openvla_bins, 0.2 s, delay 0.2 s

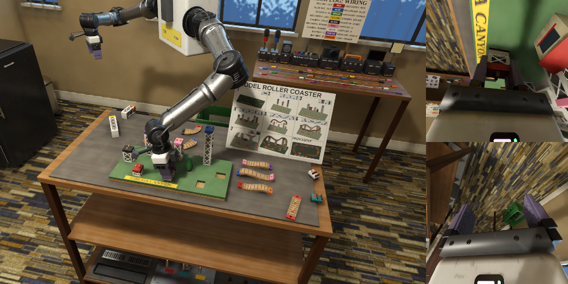R -652 -488 1595, -6 81 58, -56 -51 65, 94. L -162 109 1059, 15 82 55, 18 -57 80, 35. Base. Camera 782, 6 -81 -58

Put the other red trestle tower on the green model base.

128 128 128 128 128 128 255 128 131 131 128 128 128 0 128 128 128
